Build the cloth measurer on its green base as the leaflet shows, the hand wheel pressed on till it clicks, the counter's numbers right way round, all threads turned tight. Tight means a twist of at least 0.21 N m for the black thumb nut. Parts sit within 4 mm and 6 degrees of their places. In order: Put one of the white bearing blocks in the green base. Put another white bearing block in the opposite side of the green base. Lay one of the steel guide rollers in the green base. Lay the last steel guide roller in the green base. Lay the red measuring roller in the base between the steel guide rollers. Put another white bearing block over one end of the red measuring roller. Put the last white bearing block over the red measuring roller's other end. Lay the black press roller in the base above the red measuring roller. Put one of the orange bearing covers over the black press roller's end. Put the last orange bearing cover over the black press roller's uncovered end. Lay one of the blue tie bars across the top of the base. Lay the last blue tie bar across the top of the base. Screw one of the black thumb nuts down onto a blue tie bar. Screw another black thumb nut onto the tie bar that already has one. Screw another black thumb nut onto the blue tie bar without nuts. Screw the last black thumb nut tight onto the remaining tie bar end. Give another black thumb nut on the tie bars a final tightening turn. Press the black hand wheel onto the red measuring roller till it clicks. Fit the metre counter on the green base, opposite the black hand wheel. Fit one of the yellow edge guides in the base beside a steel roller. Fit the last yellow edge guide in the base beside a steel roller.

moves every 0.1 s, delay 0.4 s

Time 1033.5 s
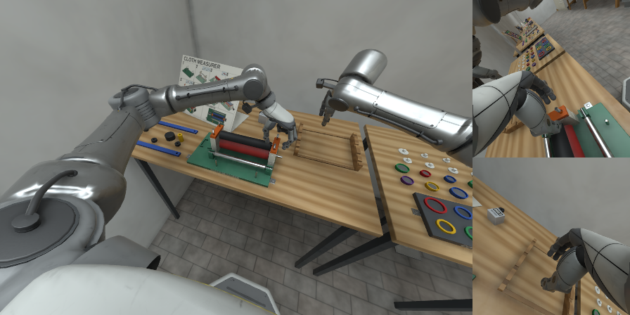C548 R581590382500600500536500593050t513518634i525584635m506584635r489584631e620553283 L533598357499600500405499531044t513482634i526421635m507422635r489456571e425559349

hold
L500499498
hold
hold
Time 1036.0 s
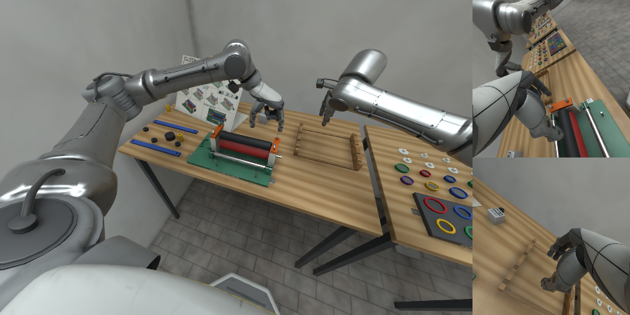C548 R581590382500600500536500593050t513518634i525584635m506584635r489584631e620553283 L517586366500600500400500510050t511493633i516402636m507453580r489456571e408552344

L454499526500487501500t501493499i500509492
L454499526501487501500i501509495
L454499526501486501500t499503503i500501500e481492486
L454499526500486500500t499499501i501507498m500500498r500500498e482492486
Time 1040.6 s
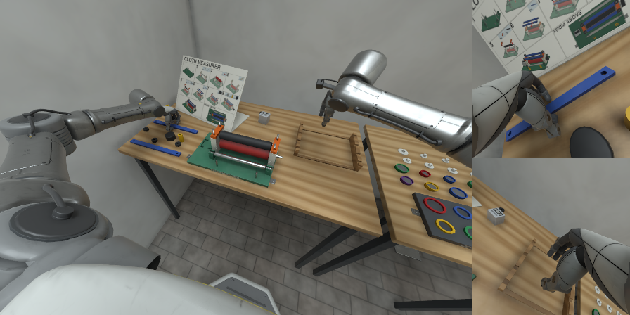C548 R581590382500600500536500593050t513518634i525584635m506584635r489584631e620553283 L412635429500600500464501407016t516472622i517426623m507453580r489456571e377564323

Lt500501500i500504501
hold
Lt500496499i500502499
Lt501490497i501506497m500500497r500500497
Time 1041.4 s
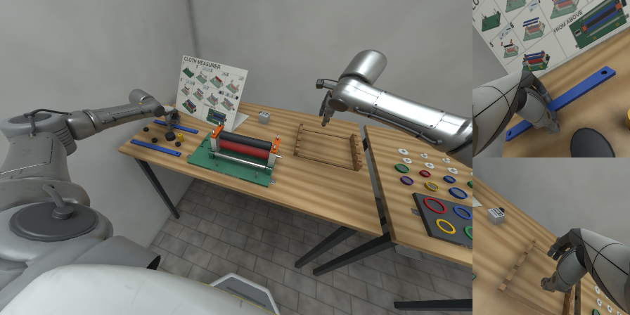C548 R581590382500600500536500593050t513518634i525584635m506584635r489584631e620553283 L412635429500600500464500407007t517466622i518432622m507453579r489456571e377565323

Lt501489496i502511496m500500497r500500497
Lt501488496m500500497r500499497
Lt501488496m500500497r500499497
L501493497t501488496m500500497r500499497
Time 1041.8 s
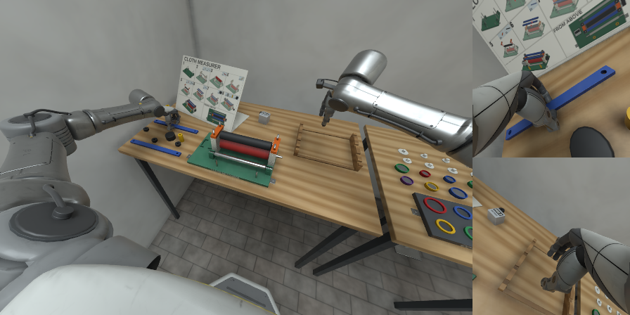C548 R581590382500600500536500593050t513518634i525584635m506584635r489584631e620553283 L412635429500600500464500407006t517465622i518432622m507453575r489456566e377565323

L502477497t501488496m500500497
L505460497501499500500t501488496i502512495m500499497r500499498e496480499
L511450494t501488496e496476499
L515448491t501488496m500499499r500498499e497479499
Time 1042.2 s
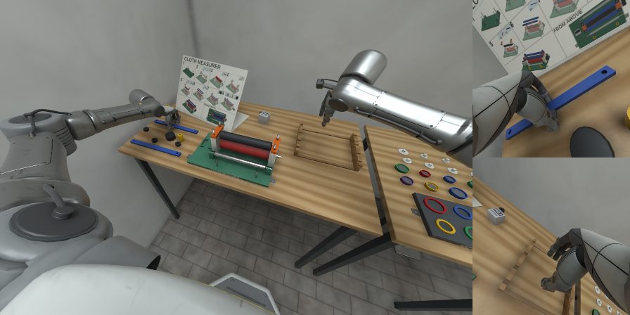C548 R581590382500600500536500593050t513518634i525584635m506584635r489584631e621553283 L412635428500600500464500407006t517465622i519432623m507453571r489455562e377564322

L516448491t501488496e499479501
L516451491t501488496
L517450491t501488496
L521454488t501488496
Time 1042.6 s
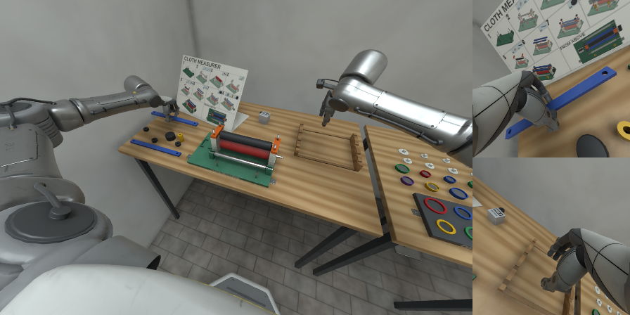C548 R581590382500600500536500593050t513518634i525584635m506584635r489584631e621553283 L416616426500600501465501406007t517465622i519432623m507452568r489454560e374554321

L528458485t501488496
L535466481t501488496
L540477478500499500500t501488496
L543487477t501488496
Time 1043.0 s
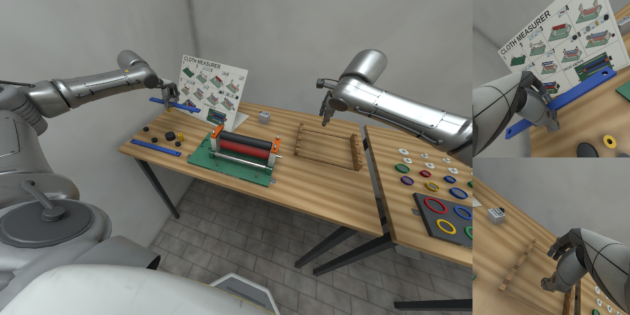C548 R581590382500600500536500593050t513518634i525584635m506584635r489584631e621553283 L424596422500600501465501406007t517465622i519432623m507452568r489453560e373545319

L545493477t501488496
L546497476t501488496e512505513
L547499475t501488496e515505515
L546499475t500488496
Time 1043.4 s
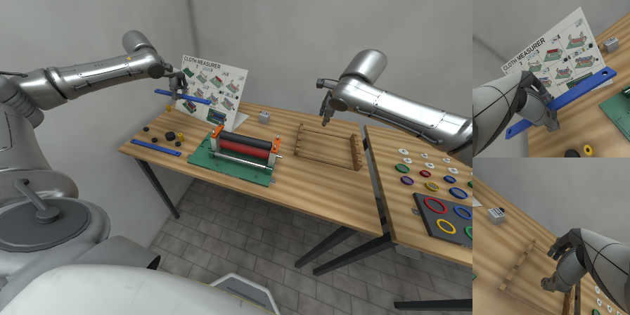C548 R581590382500600500536500593050t513518634i525584635m506584635r489584631e621553283 L440586414500600501466501406007t517465622i519432623m507452568r489453560e374543321

L546499476t500488496
L546498476t500488496
L546499475t500488496
L546498476t500488496
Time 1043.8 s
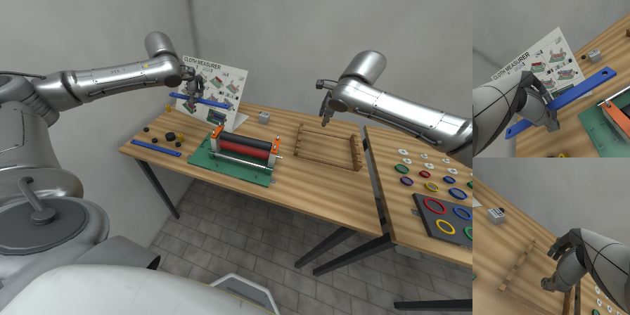C548 R581590382500600500536500593050t513518634i525584635m506584635r489584631e620553283 L460586404500600501466501406007t517465622i519432623m507452568r489453560e379545326

L546498476500499500500t500488496e532507522
L546499476t500488496e534506521
L546501475t500488496
L542508478t500488496
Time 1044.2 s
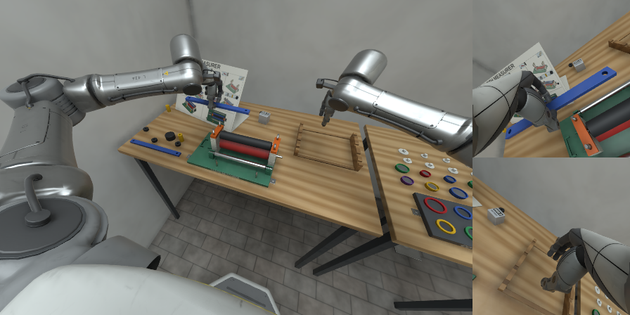C548 R581590382500600500536500593050t513518634i525584635m506584635r489584631e620553283 L480585394500600501466501406007t517465622i519432623m507452568r489453560e389549334

L536518481t500488496
L525523486t500488496
L512523492500500499500t500488496
L503516496t500488496
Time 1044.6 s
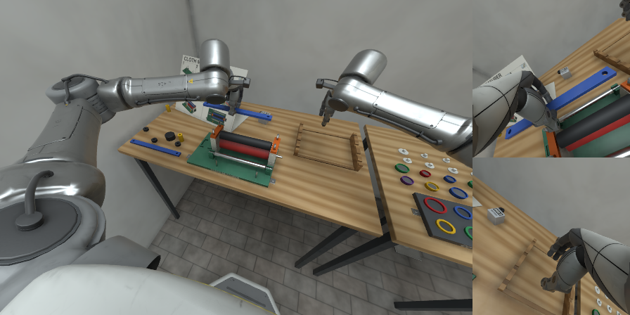C548 R581590382500600500536500593050t513518634i525584635m506584635r489584631e620553283 L499587384500600501467501406007t517465622i519432623m507452568r489453560e404553343

L500507498t500488496
Lt500488496
Lt500488496
L500498499t500488496
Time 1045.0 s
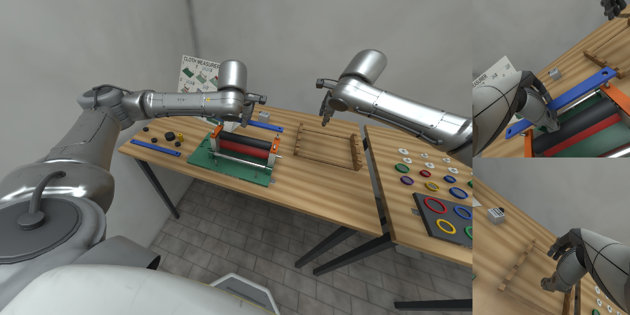C548 R581590382500600500536500593050t513518634i525584635m506584635r489584631e620553283 L506597380500600501467501406007t517465622i519432623m507452568r489453560e409560344

Lt500488496
Lt500488496
L499498499t500488496
Lt500488496
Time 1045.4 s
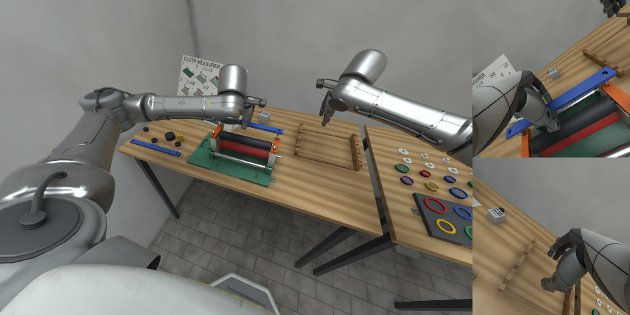C548 R581590382500600500536500593050t513518634i525584635m506584635r489584631e620553283 L506597381500600501467501406007t517465622i519432623m507452568r489453560e409560344

L499498499t500488496
Lt500488496
Lt500488496
L500499499t500488496
L500501499t500488496
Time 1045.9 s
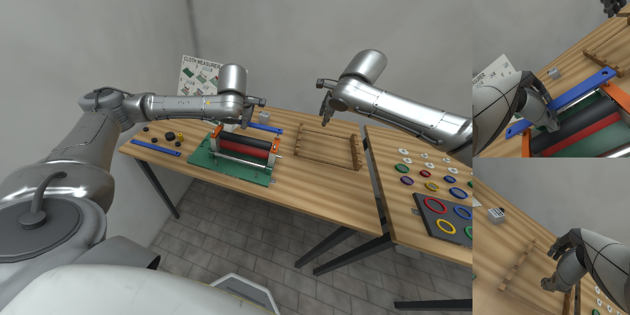C548 R581590382500600500536500593050t513518634i525584635m506584635r489584631e620553283 L506597381500600501467501406007t517465622i519432623m507452568r489453560e409560344

L500503498499500499500t500488496
L500504498t500488496
L500504499t500488496
L501504499t500488496i501511496
L501505498t500488496
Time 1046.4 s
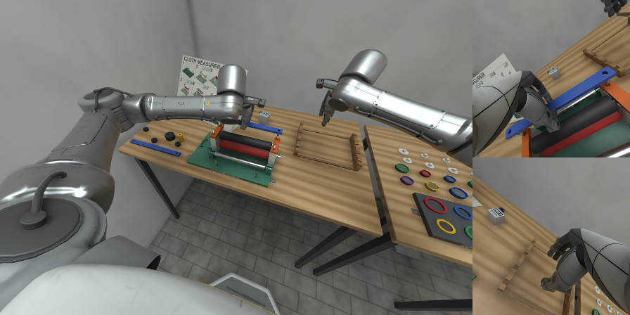C548 R581590382500600500536500593050t513518634i525584635m506584635r489584631e620553283 L506598381501600501467501406007t517465622i519432623m507452568r489453560e408561344

L500505498t500488496
L500504498t500488495i502511495
L500504499t500488495
L500504499t500488495
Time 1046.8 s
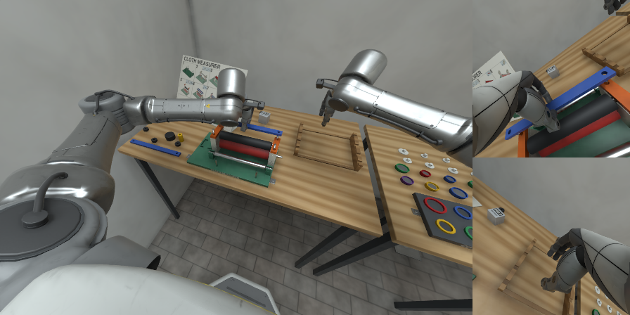C548 R581590382500600500536500593050t513518634i525584635m506584635r489584631e620553283 L506601381501600500467501406007t517465622i518432623m507452568r489453560e408562344

L500504499t500488496e500501500
L500504498t500488496e500500500
L500504498t500488496
L500505499t500488496
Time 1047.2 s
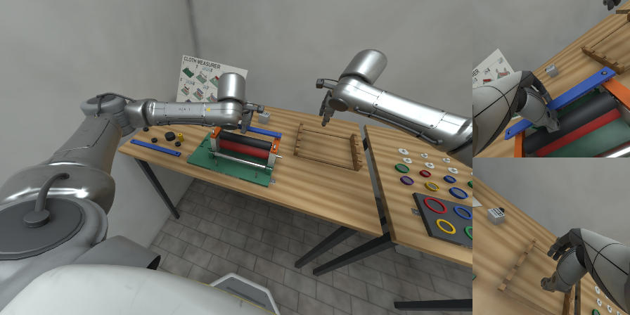C548 R581590382500600500536500593050t513518634i525584635m506584635r489584631e620553283 L506603381501600500467501406007t517465622i518432623m507452568r489453560e408564343

L500505499t500488496
L500504499t500488496
L500502498t500488496
Lt500488496i502511496
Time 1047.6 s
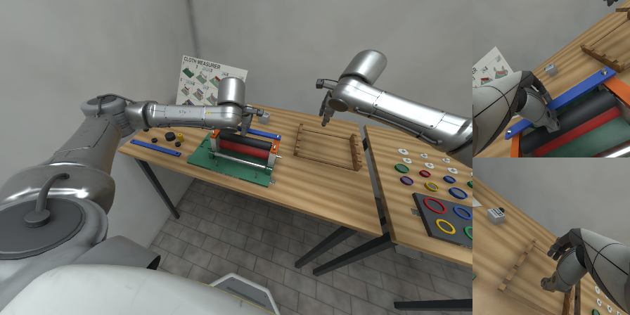C548 R581590382500600500536500593050t513518634i525584635m506584635r489584631e620553283 L506606381501600500467501406007t517465622i518432623m507452568r489453560e408565343

Lt500488496
Lt500488496
L500499499t500488496
Lt500488496
